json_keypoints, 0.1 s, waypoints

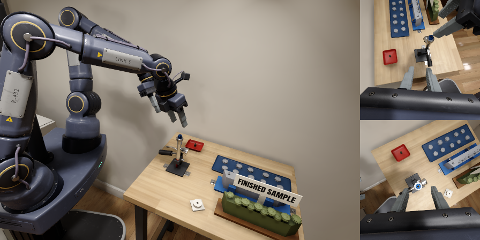R 488 103 248, 34 21 -92, 74 -66 13, 50. L 399 208 239, 50 -30 -81, -51 -86 0, 27. Base. Camera 535 -544 606, -6 88 -48, 99 11 9
{"right": {"points": [447.3, 77.9, 358.4, 462.0, 125.5, 243.7, 514.0, 79.6, 252.7]}, "left": {"points": [339.2, 243.0, 336.3, 387.2, 187.3, 238.6, 411.1, 227.7, 238.6]}, "base": [0.0, 0.0, 0.000]}

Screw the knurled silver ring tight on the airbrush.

{"right": {"points": [427.0, 60.4, 364.8, 455.1, 119.8, 258.5, 509.7, 78.6, 272.9]}, "left": {"points": [339.5, 242.8, 336.6, 387.4, 187.7, 238.5, 411.1, 228.1, 238.6]}, "base": [0.1, 0.3, 0.000]}
